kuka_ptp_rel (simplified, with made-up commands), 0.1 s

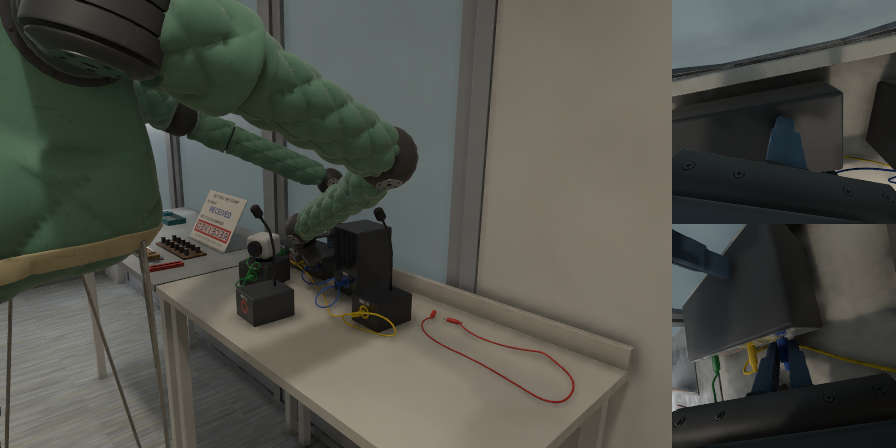R joints 71 -6 -115 67 -146 36 -60, 793 366 47, 49 45 -75, -1 -85 -52, 12. L joints 74 42 -101 67 86 -65 4, 905 402 87, 0 0 -100, -40 -92 0, 0. Torso joints 887. Base. Camera -88 -784 539, 63 74 -24, 76 -65 0

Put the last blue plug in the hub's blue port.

R: PTP_REL {A1 0.03, A2 -0.10, A3 -0.05, A4 -0.37, A5 0.30, A6 -0.25, A7 -0.27}
R: GRIP(0.0)
